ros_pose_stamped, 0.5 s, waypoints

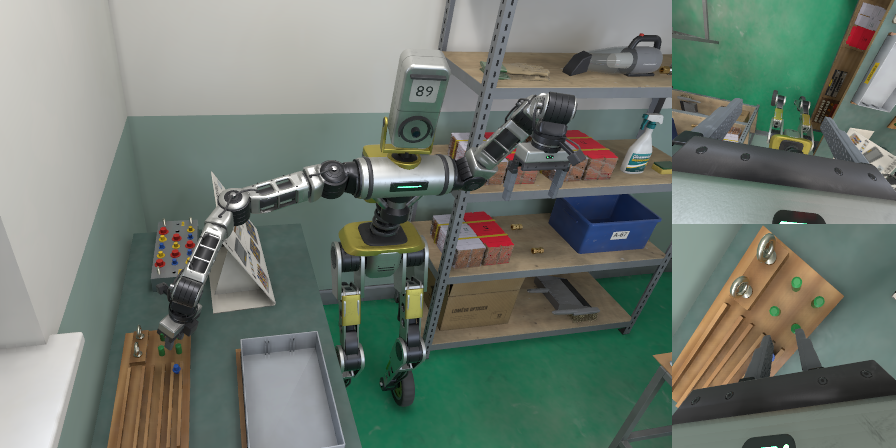R 329 -688 81, -20 -25 -95, -79 62 0, 32. L 437 160 546, 0 0 -100, 0 -100 0, 110. Base. Camera 1326 -538 1109, -80 21 -56, 21 97 7
right_pose: {position: {x: 0.3290, y: -0.6876, z: 0.0809}, orientation: {x: 0.432, y: -0.887, z: 0.070, w: 0.146}}
right_gripper: {position: 0.0320}
left_pose: {position: {x: 0.4371, y: 0.1604, z: 0.5457}, orientation: {x: -1.000, y: 0.000, z: 0.000, w: 0.000}}
left_gripper: {position: 0.1100}
base: {forward: 0.0000, left: 0.0000, turn_left: 0.000}

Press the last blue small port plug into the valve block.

right_pose: {position: {x: 0.3794, y: -0.6903, z: 0.0645}, orientation: {x: 0.488, y: -0.859, z: 0.078, w: 0.134}}
left_pose: {position: {x: 0.4372, y: 0.1604, z: 0.5456}, orientation: {x: -1.000, y: 0.000, z: 0.000, w: 0.000}}
base: {forward: -0.0001, left: -0.0001, turn_left: 0.000}
